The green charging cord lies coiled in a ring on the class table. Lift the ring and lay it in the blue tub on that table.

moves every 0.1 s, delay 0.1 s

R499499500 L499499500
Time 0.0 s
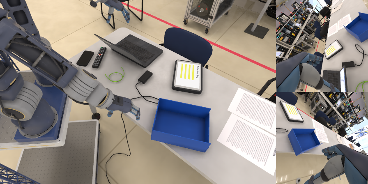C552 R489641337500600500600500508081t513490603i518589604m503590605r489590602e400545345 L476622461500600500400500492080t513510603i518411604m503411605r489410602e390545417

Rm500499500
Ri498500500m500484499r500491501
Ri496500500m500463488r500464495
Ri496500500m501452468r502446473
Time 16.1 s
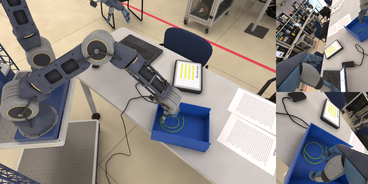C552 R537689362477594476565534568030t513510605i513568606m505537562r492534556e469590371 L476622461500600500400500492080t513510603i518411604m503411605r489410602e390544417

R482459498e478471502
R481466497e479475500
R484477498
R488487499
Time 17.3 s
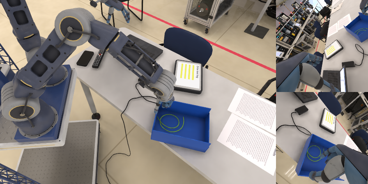C552 R527668361476594476565534568030t513510605i513568606m505537562r492534556e456574372 L476622461500600500400500492080t513510603i518411604m503411605r489410602e390545417

hold
hold
hold
hold
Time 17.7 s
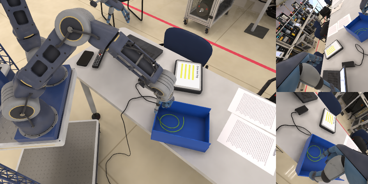C552 R527668361476594476565534568030t513510605i513568606m505537562r492534556e456574372 L476622461500600500400500492080t513510603i518411604m503411605r489410602e390545417

done
